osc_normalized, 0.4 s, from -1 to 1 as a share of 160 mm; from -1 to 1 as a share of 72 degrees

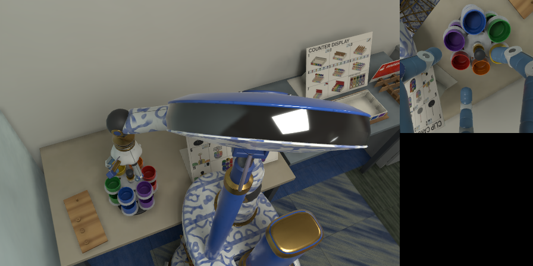R 250 325 339, 0 0 -100, 96 28 0, 70, tips 0 -43 146, 37 21 146, -37 21 146. Base. Camera -292 381 1298, 51 -28 -82, -39 -92 7

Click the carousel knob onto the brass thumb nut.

done
